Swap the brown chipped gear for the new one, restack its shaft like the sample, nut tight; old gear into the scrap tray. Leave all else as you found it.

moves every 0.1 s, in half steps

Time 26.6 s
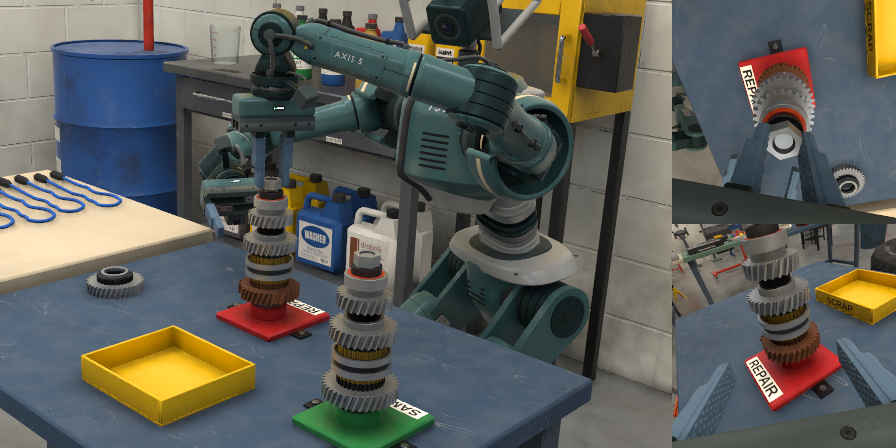C516 R471613609534526410406500465090e459602734 L478588583500600499411500455026e551552577

L498500501500382497500
L498500501500384497500
L498500501502384499500e500486507
L498500501502384499500
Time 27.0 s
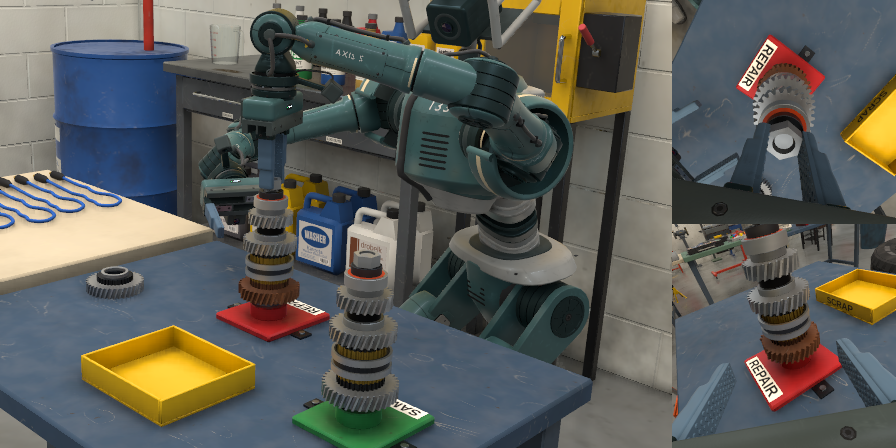C516 R471613609534526410406500465090e459602734 L479588583500600499474499404026e552549578

L498500501502382499500
L498500501502382499500e500486507
L498500501503382498500
L498500501503384498500
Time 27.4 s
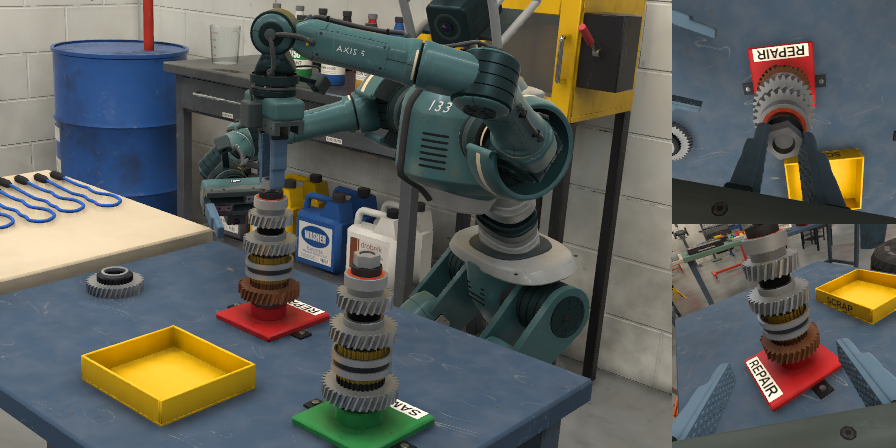C516 R471613609534526410406500465090e459602734 L479588583500600499554499416026e552547579

L498500501502384499500e500484507
L498500501502382499500
L498500501502384499500
L498500501502384499500e503484510
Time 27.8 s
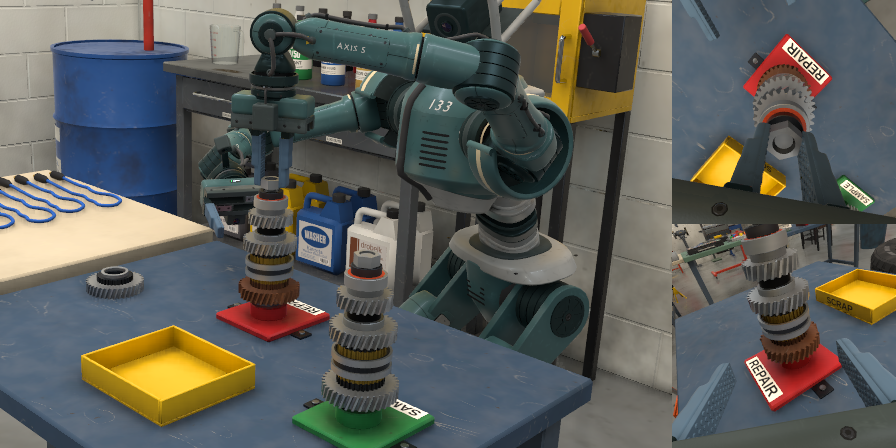C516 R471613609534526410406500465090e459602734 L479588583500600500599500483026e553544580

L498500501502382499500
L498500501502384499500
L498500501502396499500e501484512
L498500501502410499511
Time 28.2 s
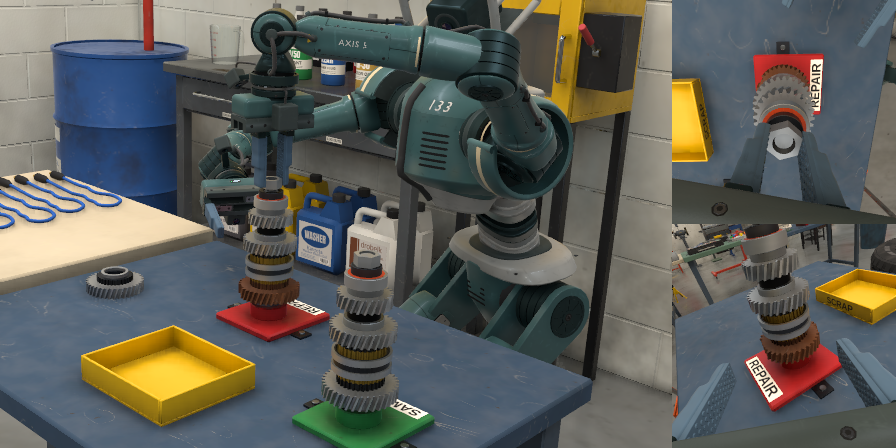C516 R471613609534526410406500465090e459602734 L478588583500600500580500560026e553540582

L498500501502444499500
hold
hold
hold
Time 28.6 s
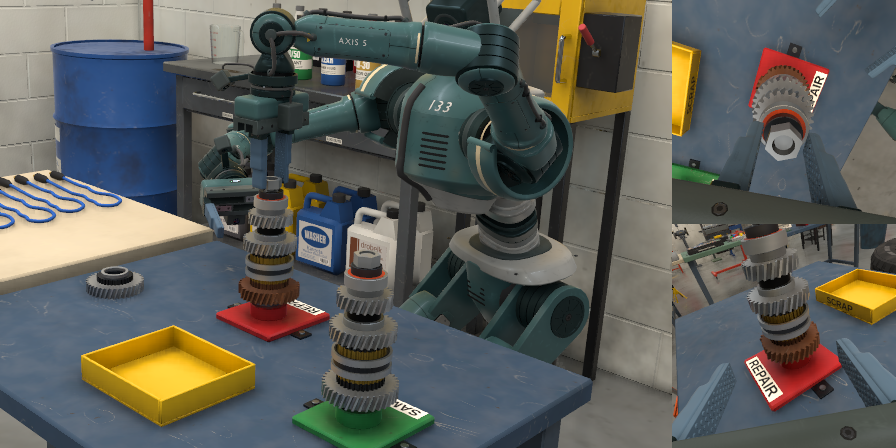C516 R471613609534526410406500465090e459602734 L478588583500600500563500578037e553539583

hold
L500500500501536502500
L500500500501572502500
L502500499500598500500e498512491
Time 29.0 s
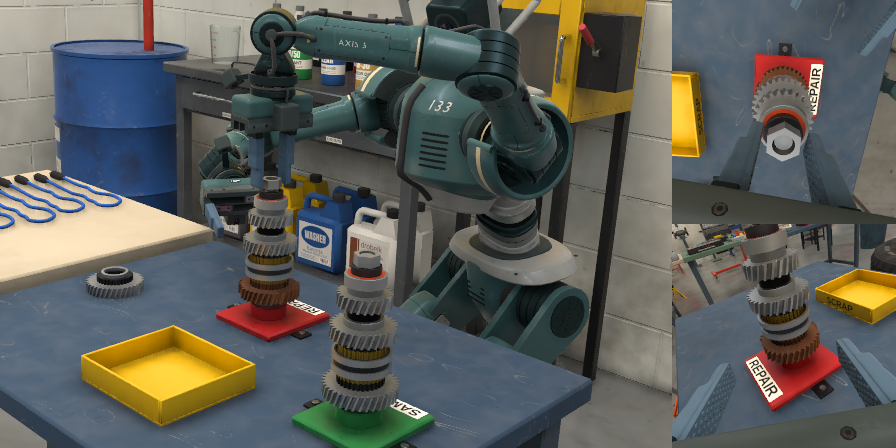C516 R471613609534526410406500465090e459602734 L478588583500600501585500553037e553541582

L500500500498610501500
L500500500498616501500e497514492
L500502500500618500500
L499500498501616502500e498512494
